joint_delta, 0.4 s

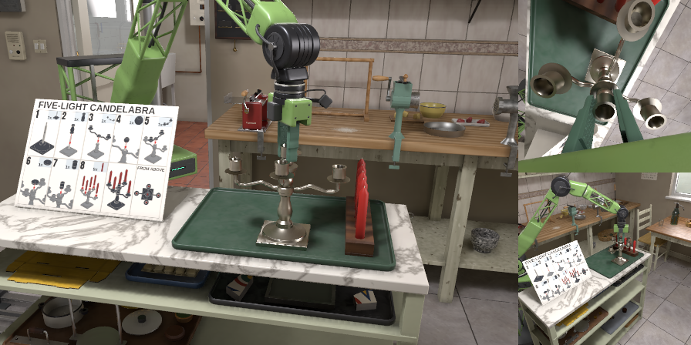R joints 0 34 87 0 59 105, 902 -2 197, 0 0 -100, 96 -27 0, 29. Torso joints 572. Base. Camera 1585 -669 511, -71 61 -34, 65 76 1

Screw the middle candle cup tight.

R501500500500501859491 B500500500
